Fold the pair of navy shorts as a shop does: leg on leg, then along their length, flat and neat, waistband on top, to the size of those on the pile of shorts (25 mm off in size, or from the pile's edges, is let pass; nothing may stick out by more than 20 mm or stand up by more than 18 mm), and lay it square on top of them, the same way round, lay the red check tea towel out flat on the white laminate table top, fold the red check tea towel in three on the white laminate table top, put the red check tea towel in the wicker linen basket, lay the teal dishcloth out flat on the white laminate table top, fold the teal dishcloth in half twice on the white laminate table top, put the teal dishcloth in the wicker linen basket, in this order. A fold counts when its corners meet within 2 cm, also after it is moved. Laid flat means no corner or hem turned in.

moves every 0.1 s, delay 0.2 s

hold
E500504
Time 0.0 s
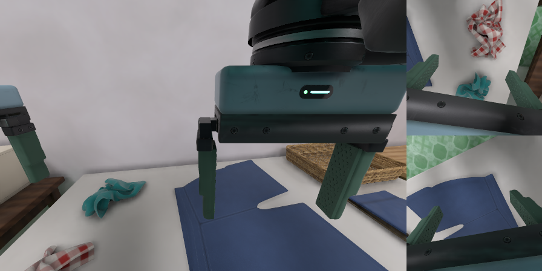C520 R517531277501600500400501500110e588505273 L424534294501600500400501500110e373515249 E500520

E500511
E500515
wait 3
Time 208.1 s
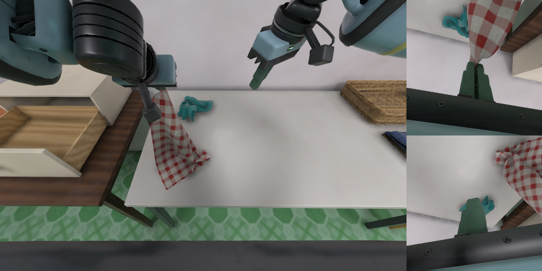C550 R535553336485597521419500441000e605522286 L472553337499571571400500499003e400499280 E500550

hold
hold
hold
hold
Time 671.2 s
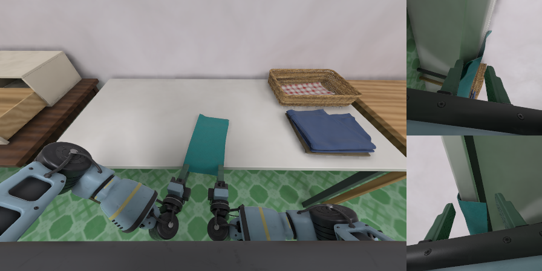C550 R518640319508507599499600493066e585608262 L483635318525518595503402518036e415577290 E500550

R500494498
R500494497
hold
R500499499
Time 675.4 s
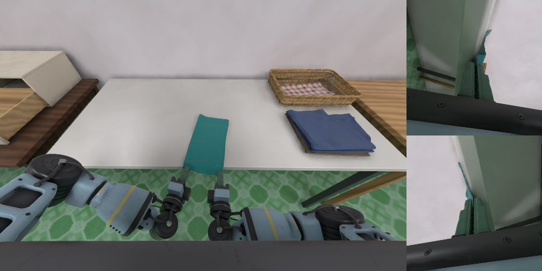C550 R517635314508518598497598482003e588608262 L484635319526518595503402517003e409582285 E500550

R500495498498500500500 L500495497498499501500e493501496
R499489497495500501500 L500489495495499501500e487501494
R499483496493500502500 L499482493493500501500
R500480496491500501500 L499477493491500501500
R500478499489499501500e505491509 L500476496489499502500
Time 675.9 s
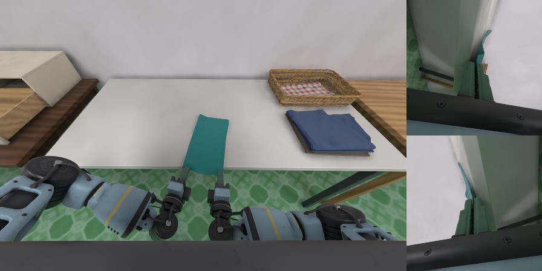C550 R517633313508521597496598479003e588607262 L484633318525521595504402521003e406583284 E500550

R500477501488499502500e505490511 L500477499488498502500
R500475502487499502500e504490511 L500476500488498502500
R500475501487498502500e502490510 L500474500488498502500
R500473501488498502500 L500472500487498501500
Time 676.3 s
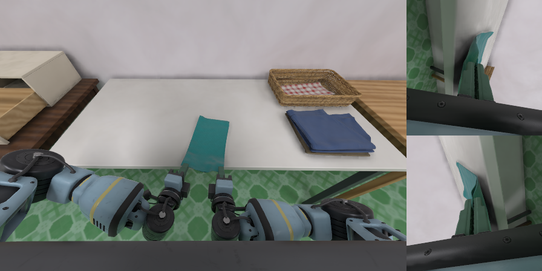C550 R517625312506534594495594466003e591604265 L484624316523534591506406534003e402576286 E500550

R500472501488499502500 L500472500487498501500
R500472501488499501500 L500472499488499502500e499474508
R500472500488498501500 L500472498488499502500e500473508
R500473499488498501500 L500472497488498501500e501476506
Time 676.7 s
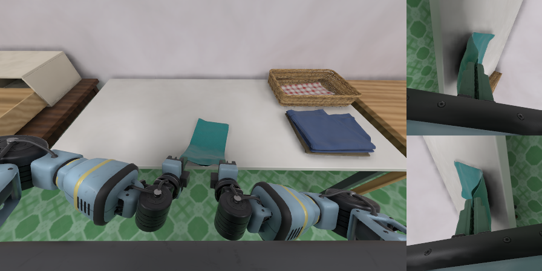C550 R517614313503551586493586449003e591600270 L484612316520551584506414551003e400566289 E500550

R500473499488498501500e491486517 L500471497488497501500e501474506
R499472499489498501500e498467528 L500471497489498501500e503469506
R500471498489498501500e505448536 L500471496489498501500e502470505
R501471497489499501500e506446531 L500472495489498501500e502474503
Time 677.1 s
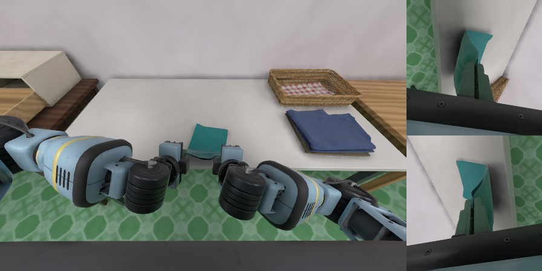C550 R517600313499567574494574433003e588595276 L484598314517567572507426567003e400555292 E500550

R501472496488499501500e504455522 L500472495489498501500
R500472496488498501500e503460517 L500471495488498501500
R500472496488497501500e504460514 L500471495488497501500
R500471495489498501500e504458511 L501471494489498501500
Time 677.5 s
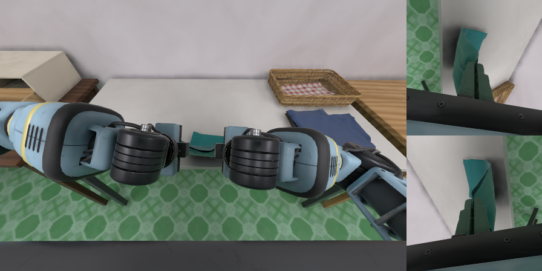C550 R517589312497576564494564424003e590574289 L484587313514577563506436577003e401543293 E500550

R500471495490498500500e504457508 L501471494491498500500
R500471494491498500500e505457506 L500471493492498500500
R500471494492499500500e506458504 L500471493493499501500
R500471493493499500500e506458501 L500470493493499501500
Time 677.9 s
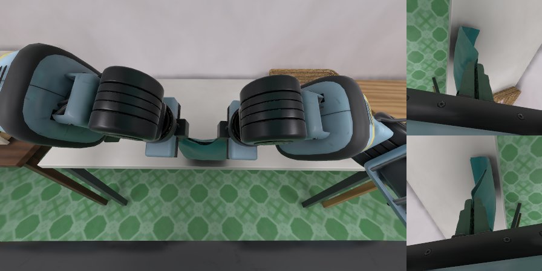C550 R518577310494586551496551414003e591556294 L484575311511586550504450586003e402534294 E500550

R500470493493499500500e506457498 L501470492493499500500
R500471493493499500500e508457495 L500471492493499500500e504479498
R500472493493499501500e506459492 L500472492493499500500e502476495
R500476494494499501500e506466492 L500476494494499500500e502476494
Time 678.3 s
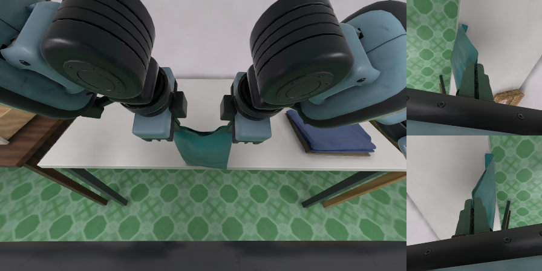C550 R518564307493591541497541409003e593537294 L484561307510591540503459591003e404527293 E500550

R500484496496499500500e504476493 L501484496496499500500e500480494
R500491498498499500500e502486496 L500491498498499500500e500486495
hold
hold
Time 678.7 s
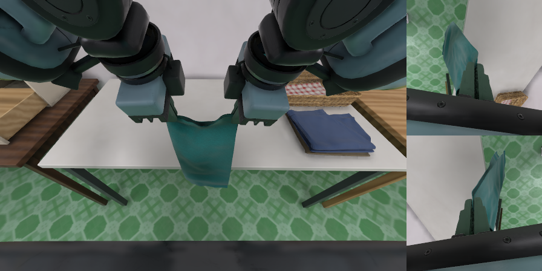C550 R518553305492594532498532405003e595523291 L484551305509594532502468595003e405517291 E500550

hold
hold
hold
hold
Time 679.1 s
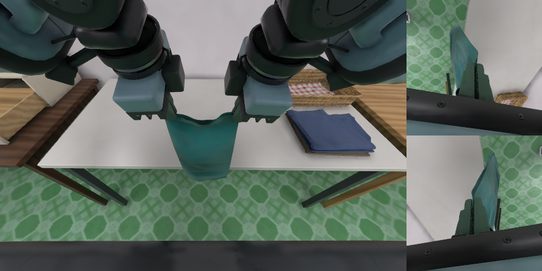C550 R518552305491595531499531405003e596521291 L484549304509595531501469595003e405516290 E500550

hold
hold
hold
hold
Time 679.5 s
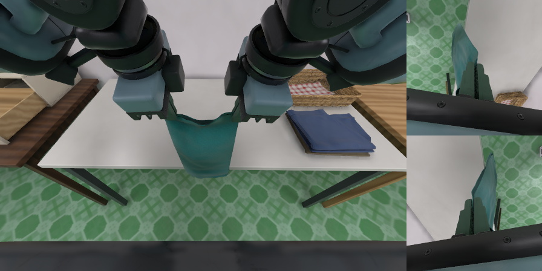C550 R518552305491595531499531405003e596521291 L484549304509595531501469595003e405516290 E500550

hold
hold
hold
hold
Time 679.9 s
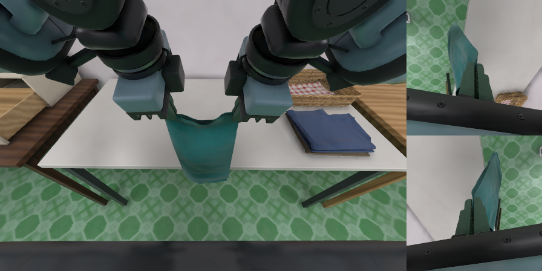C550 R518552305491595531499531405003e596521291 L484549304509595531501469595003e405516291 E500550

hold
hold
hold
hold
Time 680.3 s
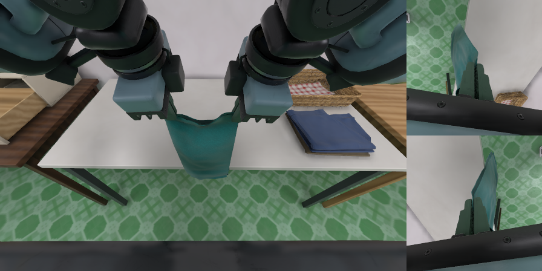C550 R518552305491595531499531405003e596521291 L484549304509595531501469595003e405516291 E500550

hold
hold
hold
hold
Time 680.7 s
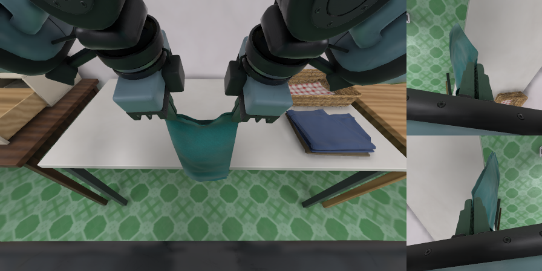C550 R518552305491595531499531405003e596521291 L484549304509595531501469595003e405516291 E500550

hold
hold
hold
hold
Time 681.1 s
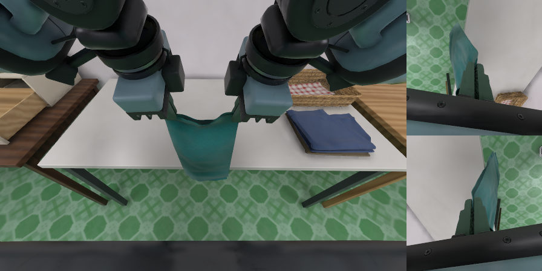C550 R518552305491595531499531405003e596521291 L484549304509595531501469595003e405516291 E500550

hold
L500501500
R500504501e502499499 L500504501
R501509503499500500500e504499498 L500509503499500500500
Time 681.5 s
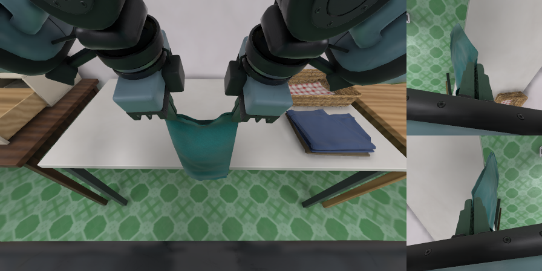C550 R518552305491595531499531405003e596521291 L484549304509595531501469595003e405516291 E500550

R501514504e505498497 L500514504
R500517505499500500500e505503499 L500517506499500500500
R500519506499500500500e503508501 L499519506499500500500
R500520506498500500500 L499519506499500500500
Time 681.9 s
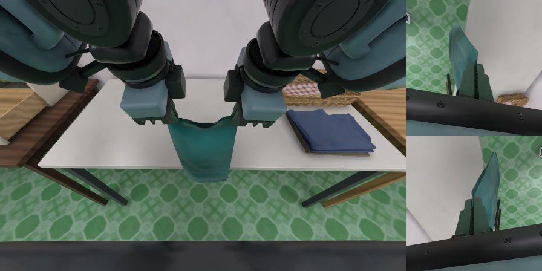C550 R518556306492595530499530405003e597521290 L484554305509595530501470595003e404518291 E500550

R501519506 L499519506499500500500
R501518507499500500500 L500519507499500500500
R500517508498500500500 L500518508498500500500
R500516510497500500500 L500516510497500500500
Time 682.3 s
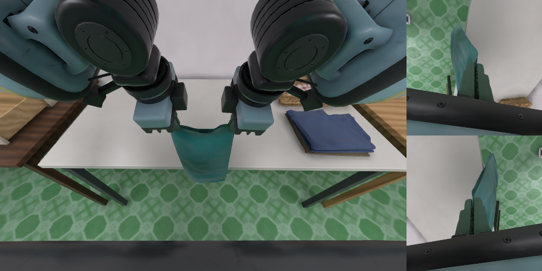C550 R518564308492596528499528404003e598525291 L484561308509595529501471596003e404523292 E500550

R500515513497500500500 L500515513497500500500
R500514514497500500500 L500513515497500500500
R500512515496500500500 L500511516496500500500
R500510516496500500500 L500510516496500500500
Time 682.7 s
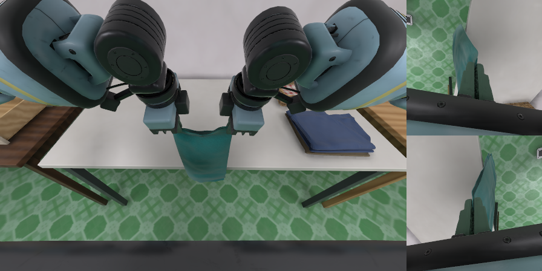C550 R518571313492596525499525403003e598530292 L484569312509596525501475597003e404528293 E500550

R500508517497500500500 L500508517497500500500
R500507517497500500500 L500507518497500500500
R500505517496500500500 L500505518496500500500
R500503518495500500500 L500503518495500500500
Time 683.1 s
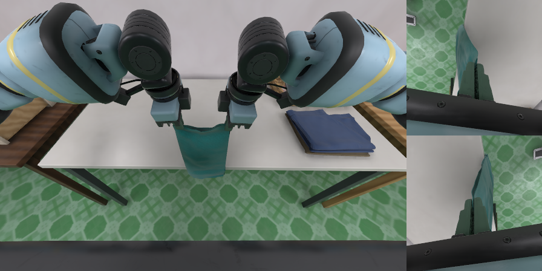C550 R518576320492598519499519402003e597534293 L484573320509598519501481598003e405532294 E500550

R500502518495500500500 L500501518495500500500
R500501518496500500500 L500501519496500500500e508498503
R500501518496500500500e492498503 L501501519496500500500
R501500519496500500500 L501500519496500500500
